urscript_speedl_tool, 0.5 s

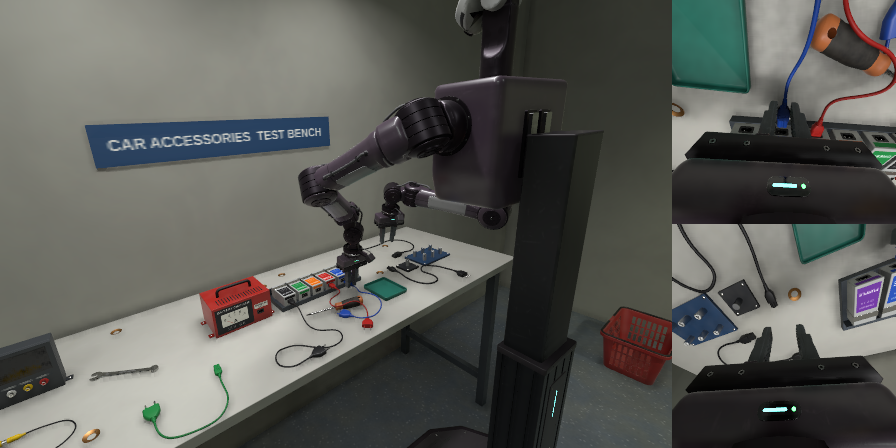R 185 458 1243, -8 97 22, -94 0 -33, 34. L 26 570 1096, -8 99 11, -80 0 -60, 18. Base. Camera 610, -2 29 96, 100 5 0

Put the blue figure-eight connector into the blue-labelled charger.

speedl(in_tool([0.000, 0.000, 0.000, 0.00, 0.00, 0.00]), a=5) # right
rq_move(176) # right
speedl(in_tool([-0.031, 0.001, 0.004, 0.02, 0.00, 0.00]), a=5) # left
rq_move(255) # left
set_base([0.000, 0.000, 0.000])
